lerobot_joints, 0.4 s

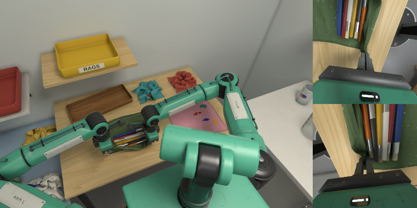R joints 91 26 -99 117 86 -79 2, 455 -30 20, 1 6 -100, 100 -1 1, 9. L joints 93 48 -92 126 92 -86 -12, 451 167 78, 0 -6 -100, -100 0 0, 3. Torso joints 622. Base. Camera -68 157 921, 61 -27 -74, -39 -92 1
{"right_j1.pos": 90.6, "right_j2.pos": 26.2, "right_j3.pos": -99.0, "right_j4.pos": 117.4, "right_j5.pos": 85.8, "right_j6.pos": -78.7, "right_j7.pos": 1.9, "right_grip.pos": 8, "left_j1.pos": 92.7, "left_j2.pos": 48.3, "left_j3.pos": -92.1, "left_j4.pos": 126.4, "left_j5.pos": 92.0, "left_j6.pos": -85.7, "left_j7.pos": -12.1, "left_grip.pos": 2, "t1.pos": 622.0, "forward.pos": 0.0, "left.pos": 0.0, "turn_left.pos": 0.0}

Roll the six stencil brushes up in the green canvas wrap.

{"right_j1.pos": 90.4, "right_j2.pos": 26.2, "right_j3.pos": -98.8, "right_j4.pos": 115.3, "right_j5.pos": 86.1, "right_j6.pos": -78.7, "right_j7.pos": -0.2, "right_grip.pos": 9, "left_j1.pos": 92.9, "left_j2.pos": 48.3, "left_j3.pos": -91.9, "left_j4.pos": 126.1, "left_j5.pos": 92.3, "left_j6.pos": -85.9, "left_j7.pos": -12.4, "left_grip.pos": 3, "t1.pos": 622.1, "forward.pos": 0.0, "left.pos": 0.0, "turn_left.pos": 0.0}
